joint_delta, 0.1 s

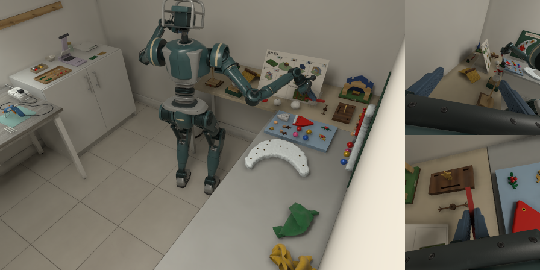R joints -49 44 73 97 -150 79 57, 107 -791 126, -2 -67 -75, -99 10 -5, 9. L joints 46 43 -14 98 -58 79 -46, 470 166 353, 7 -98 -18, -100 -7 -1, 110. Torso joints 359. Base. Camera -1549 -738 1148, 71 30 -64, 35 -94 -6

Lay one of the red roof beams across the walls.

R499506503497512493483491 B500500500
